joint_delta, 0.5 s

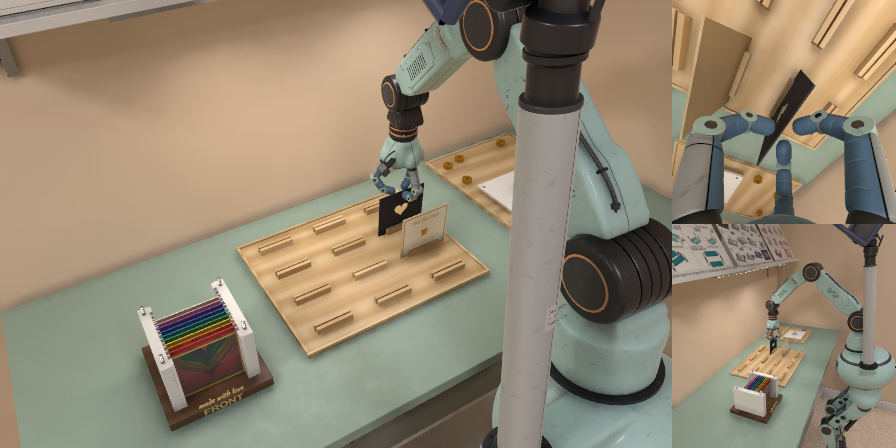R joints 5 36 92 1 44 -5, 526 -43 108, 0 0 -100, 100 0 0, 23, tips 0 -20 132, 17 9 132, -17 9 132. Torso joints 273. Base. Camera -340 584 876, 69 -37 -62, -49 -87 -4

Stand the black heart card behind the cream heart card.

R500501501500496500488t500504501i495498501m505497501 B500500500
